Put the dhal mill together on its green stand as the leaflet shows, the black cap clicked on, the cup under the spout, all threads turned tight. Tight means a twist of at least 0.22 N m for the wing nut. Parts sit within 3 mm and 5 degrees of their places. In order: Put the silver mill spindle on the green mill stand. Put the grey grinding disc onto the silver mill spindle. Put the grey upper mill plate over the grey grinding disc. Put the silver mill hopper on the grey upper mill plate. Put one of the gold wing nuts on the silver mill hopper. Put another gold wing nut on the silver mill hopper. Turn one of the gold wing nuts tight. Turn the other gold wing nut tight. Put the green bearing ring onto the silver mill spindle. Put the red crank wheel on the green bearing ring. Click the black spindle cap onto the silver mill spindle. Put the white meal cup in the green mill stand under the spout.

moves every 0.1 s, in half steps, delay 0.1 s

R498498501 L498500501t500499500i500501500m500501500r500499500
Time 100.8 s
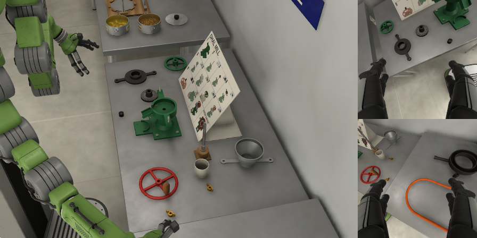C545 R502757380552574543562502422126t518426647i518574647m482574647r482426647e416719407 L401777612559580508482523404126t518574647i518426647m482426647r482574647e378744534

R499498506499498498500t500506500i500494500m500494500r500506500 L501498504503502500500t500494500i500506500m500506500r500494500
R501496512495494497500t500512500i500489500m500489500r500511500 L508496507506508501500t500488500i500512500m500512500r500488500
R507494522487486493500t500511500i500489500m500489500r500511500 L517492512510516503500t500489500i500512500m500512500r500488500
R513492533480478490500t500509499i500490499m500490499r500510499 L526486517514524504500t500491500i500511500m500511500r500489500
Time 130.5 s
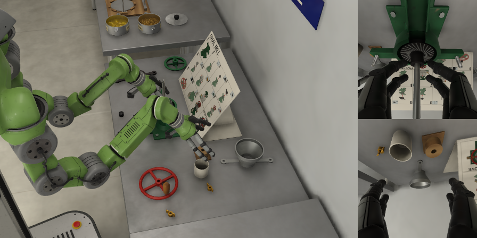C545 R527787503570571504495500600126t519426647i518574647m482574646r482426646e427775458 L483782557562577514479499598040t519528646i518472647m482472647r482528646e384779531

L435468495500498500500t500503500i500497500m500496500r500504500
L433482512500490500500t500509500i500491500m500491500r500509500
L438496534502484499500t500514500i500486500m500486500r500514500
L450512562502476499500t500512500i500487500m500487500r500513500
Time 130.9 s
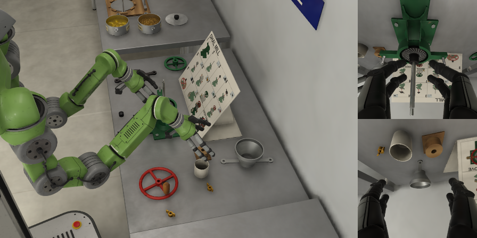C545 R526787503570571504495499600126t519426647i518574647m482574646r482426646e427775458 L472779560562576518474499597056t519536646i518464647m482465647r482535646e377780530

L460524582502472499500
L466530593500468497500
L465532594502466496500
L466530596503464498500
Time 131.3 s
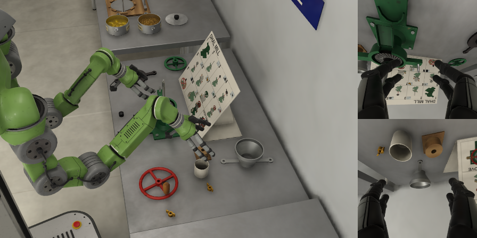C545 R527787503570571504495500600126t519426647i518574647m482574646r482426646e427775458 L463785581557575532451499587071t519543646i518456647m482456647r482544646e372783532

L466530596503466498500
L466528596505466496500
L464530597505464496500
L466530596503464498500
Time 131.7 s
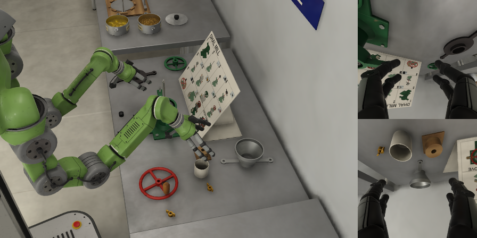C545 R526787503570571504495500600126t519426647i518574647m482574646r482426646e427775458 L456791601549573547432499573071t519543646i518456647m482456647r482544646e370784534

L469530596503466498500
L469530596505466496500
L467528597505466496500
L468528592503466498500
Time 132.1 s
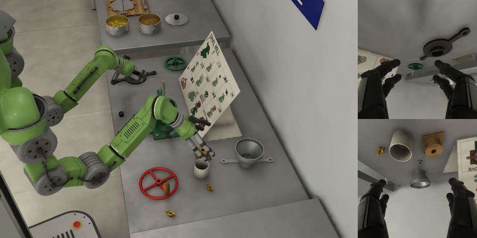C545 R526787503570571504495500600126t519426647i518574647m482574646r482426646e427775458 L450798621538572558417500556071t519543646i518456647m482456647r482544646e371784538

L472526583503470498500
L477520564503476498500
L483512544503484498500
L492504519
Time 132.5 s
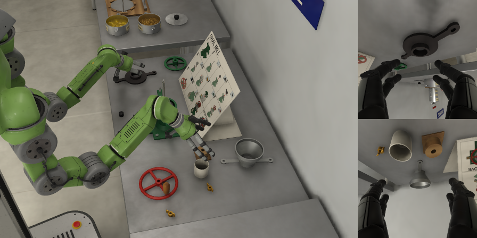C545 R526787503570571504495500600126t519426647i518574647m482574646r482426646e427775458 L445802633531571564410500543071t519543646i518456647m482456647r482544646e374783543

L497500505
L499498498501498502500
hold
hold
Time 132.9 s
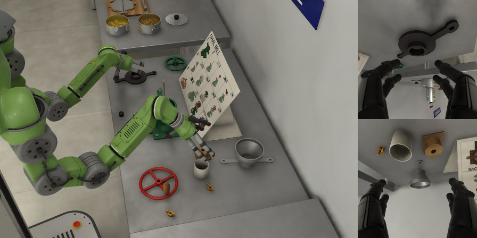C545 R526787503570571504495500600126t519426647i518574647m482574646r482426646e427775458 L445802634529571565409500542071t519543646i518456647m482456647r482544646e374783543

hold
hold
L502502503
L505510509
L508520517
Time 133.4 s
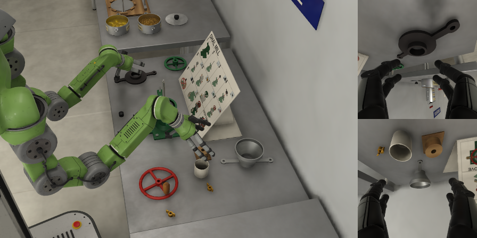C545 R526787503570571504495500600126t519426647i518574647m482574646r482426646e427775458 L446803635529571565409500542071t519543646i518456647m482456647r482544646e375783544

L509528521
L510534523499502498500
L509534518
L506534511
